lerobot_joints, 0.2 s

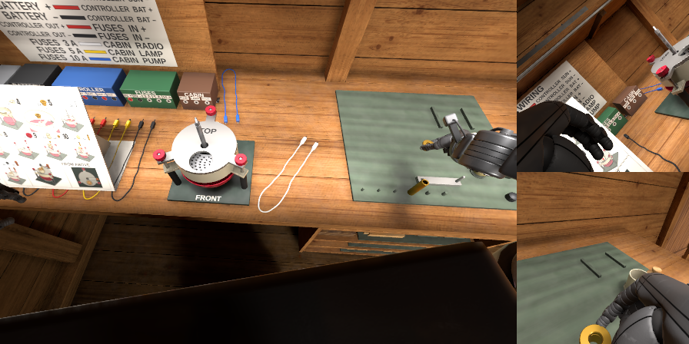R joints 75 103 -104 122 23 -51 134, 402 -507 974, 47 15 -87, 32 -95 1, 14, tips 13 21 105, 13 58 105, 5 37 56, -8 35 50, -18 34 45. L joints 90 122 -109 117 146 -33 -79, 340 440 1032, 37 -21 -91, -78 45 -42, 32, tips 13 -17 105, 20 -62 105, 5 -61 105, -8 -34 56, -18 -33 50. Torso joints 792. Base. Camera 117 -10 1445, 49 -7 -87, -15 -99 0
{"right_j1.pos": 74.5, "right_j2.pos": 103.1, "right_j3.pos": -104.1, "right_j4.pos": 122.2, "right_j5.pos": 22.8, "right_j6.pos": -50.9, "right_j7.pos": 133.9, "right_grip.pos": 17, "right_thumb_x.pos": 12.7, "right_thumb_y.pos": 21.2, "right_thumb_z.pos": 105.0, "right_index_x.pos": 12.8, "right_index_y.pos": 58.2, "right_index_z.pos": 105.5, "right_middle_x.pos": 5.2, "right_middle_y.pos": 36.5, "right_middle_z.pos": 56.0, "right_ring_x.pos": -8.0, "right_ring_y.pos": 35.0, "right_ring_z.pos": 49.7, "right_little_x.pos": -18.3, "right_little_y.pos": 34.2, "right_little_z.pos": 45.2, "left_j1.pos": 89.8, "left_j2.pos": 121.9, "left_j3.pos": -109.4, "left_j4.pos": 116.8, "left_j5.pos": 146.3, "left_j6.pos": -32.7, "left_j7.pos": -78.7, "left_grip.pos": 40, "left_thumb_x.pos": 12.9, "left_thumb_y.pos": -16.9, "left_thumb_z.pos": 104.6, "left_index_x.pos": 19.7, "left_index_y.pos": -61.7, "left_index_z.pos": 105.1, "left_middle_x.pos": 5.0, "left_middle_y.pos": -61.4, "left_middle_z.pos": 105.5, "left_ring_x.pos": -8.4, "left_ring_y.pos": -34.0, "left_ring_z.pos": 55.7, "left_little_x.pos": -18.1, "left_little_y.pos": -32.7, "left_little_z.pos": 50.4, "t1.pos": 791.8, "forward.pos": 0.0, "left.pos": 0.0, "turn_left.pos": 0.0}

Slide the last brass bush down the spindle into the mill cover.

{"right_j1.pos": 74.3, "right_j2.pos": 100.2, "right_j3.pos": -100.1, "right_j4.pos": 126.9, "right_j5.pos": 26.0, "right_j6.pos": -49.6, "right_j7.pos": 125.7, "right_grip.pos": 0, "right_thumb_x.pos": 12.9, "right_thumb_y.pos": 28.0, "right_thumb_z.pos": 103.7, "right_index_x.pos": 13.6, "right_index_y.pos": 51.5, "right_index_z.pos": 104.2, "right_middle_x.pos": 5.1, "right_middle_y.pos": 36.6, "right_middle_z.pos": 55.9, "right_ring_x.pos": -8.1, "right_ring_y.pos": 34.4, "right_ring_z.pos": 50.3, "right_little_x.pos": -18.1, "right_little_y.pos": 34.2, "right_little_z.pos": 45.1, "left_j1.pos": 89.8, "left_j2.pos": 121.9, "left_j3.pos": -109.4, "left_j4.pos": 116.7, "left_j5.pos": 146.3, "left_j6.pos": -32.7, "left_j7.pos": -78.7, "left_grip.pos": 40, "left_thumb_x.pos": 13.0, "left_thumb_y.pos": -16.6, "left_thumb_z.pos": 104.5, "left_index_x.pos": 20.0, "left_index_y.pos": -62.4, "left_index_z.pos": 104.9, "left_middle_x.pos": 5.0, "left_middle_y.pos": -61.3, "left_middle_z.pos": 105.5, "left_ring_x.pos": -8.4, "left_ring_y.pos": -34.1, "left_ring_z.pos": 55.7, "left_little_x.pos": -17.9, "left_little_y.pos": -32.6, "left_little_z.pos": 50.5, "t1.pos": 791.9, "forward.pos": 0.0, "left.pos": 0.0, "turn_left.pos": 0.0}
